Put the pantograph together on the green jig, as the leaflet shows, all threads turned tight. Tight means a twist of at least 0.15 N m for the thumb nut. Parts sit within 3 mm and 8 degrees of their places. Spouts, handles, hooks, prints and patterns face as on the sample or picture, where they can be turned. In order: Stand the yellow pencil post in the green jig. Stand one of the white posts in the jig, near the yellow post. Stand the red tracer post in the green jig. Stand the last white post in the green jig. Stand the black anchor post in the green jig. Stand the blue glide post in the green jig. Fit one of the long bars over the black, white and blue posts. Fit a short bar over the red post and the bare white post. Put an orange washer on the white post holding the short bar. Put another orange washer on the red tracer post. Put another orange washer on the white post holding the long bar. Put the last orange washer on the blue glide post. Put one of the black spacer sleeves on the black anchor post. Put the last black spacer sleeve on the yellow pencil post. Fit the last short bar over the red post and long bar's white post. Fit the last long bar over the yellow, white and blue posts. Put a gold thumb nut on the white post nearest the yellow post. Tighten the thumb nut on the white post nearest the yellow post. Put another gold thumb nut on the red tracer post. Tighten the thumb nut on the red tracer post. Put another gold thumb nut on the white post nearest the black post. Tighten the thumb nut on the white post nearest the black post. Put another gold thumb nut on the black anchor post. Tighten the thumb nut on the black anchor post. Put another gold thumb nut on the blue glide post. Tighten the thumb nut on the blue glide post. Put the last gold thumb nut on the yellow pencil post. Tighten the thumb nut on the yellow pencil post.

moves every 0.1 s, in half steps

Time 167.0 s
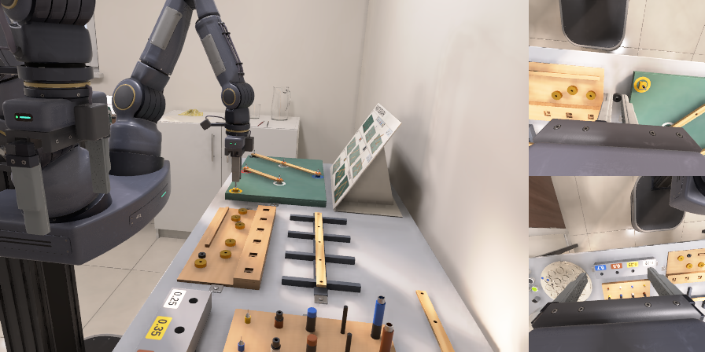C518 R446546353500600500514500599110e385457392 L484587505500600500512500599015e451461527

L509500610
L511500608
L511498608
L509498610
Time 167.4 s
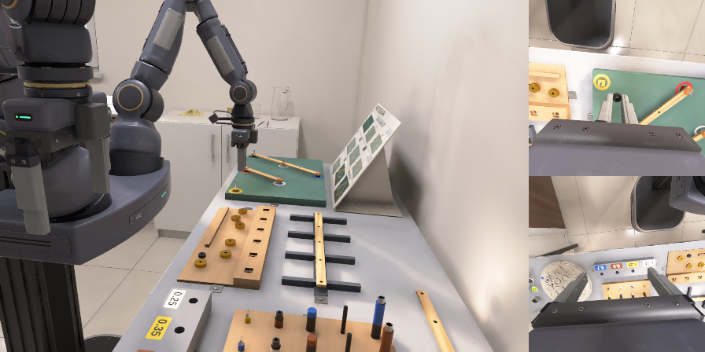C518 R446546353500600500513500599110e385457392 L487587532500600500512500599015e447462539

L509500606
L511500606
L511498610
L509498610
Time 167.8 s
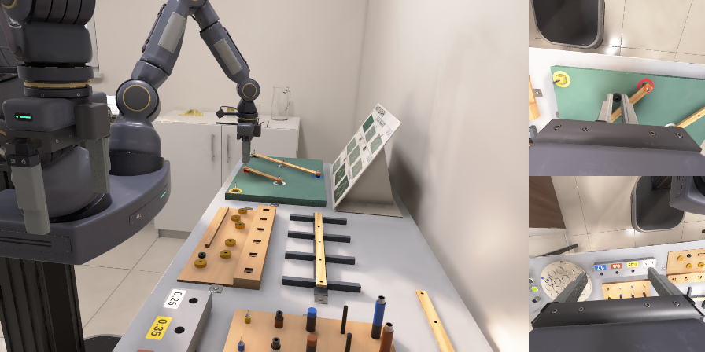C518 R446546353500600500513500599110e385457392 L489587556500600500512500599015e445464546

L509500608
L511500606
L511500608
L509498608
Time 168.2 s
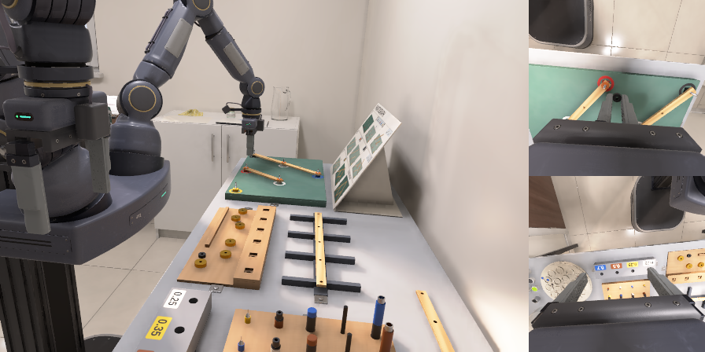C518 R446546353500600500513500599110e385457392 L492588579500600500512500599015e447469553

L509498608
L509500604
L509500608
L509500604
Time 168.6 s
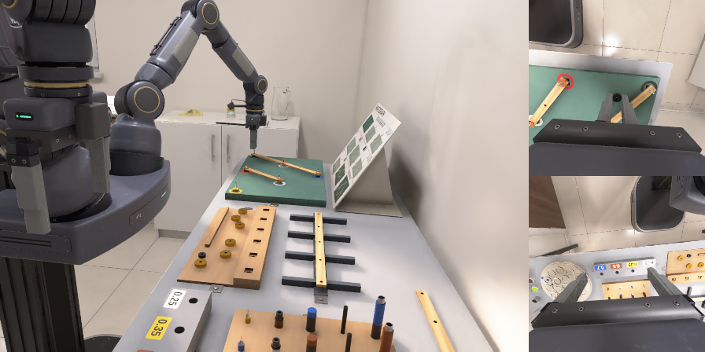C518 R446546353500600500513500599110e385457392 L494588600500600500512500599015e451476561

L509506602
L507514588
L504522556
L501524526
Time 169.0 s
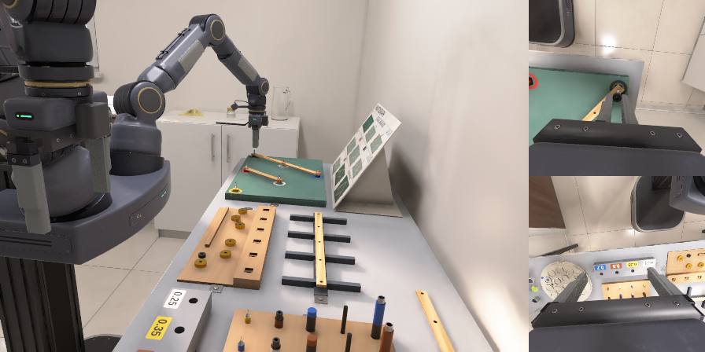C518 R446546353500600500514500599110e385457392 L495592619500600499512501599015e455486570

L500516508
L498504500
hold
hold
hold
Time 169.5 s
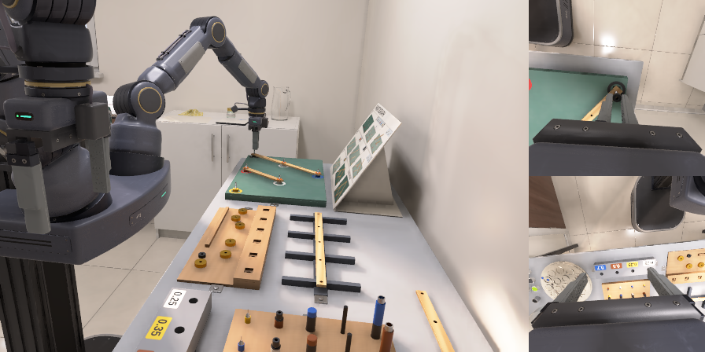C518 R446546353500600500513500599110e385457392 L495593620500600500512500599015e455488571

hold
hold
L498496496
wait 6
L498500500
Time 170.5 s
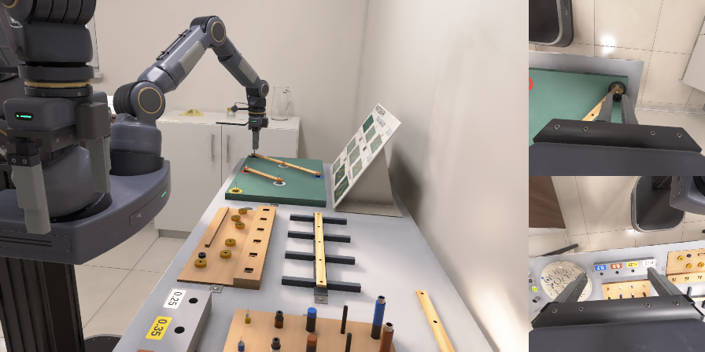C518 R446546353500600500514500599110e385457392 L495593619500600500512500599015e455488570

hold
L498502500
L498506500
L498508500
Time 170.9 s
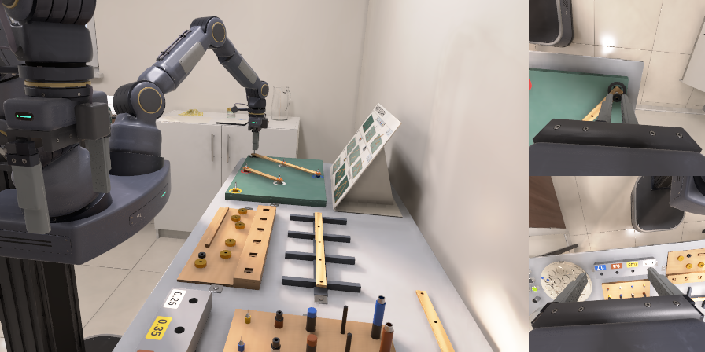C518 R446546353500600500513500599110e385457392 L495594619500600500512500599015e456488571

L498508498
L498508498
L498510498
L498510500
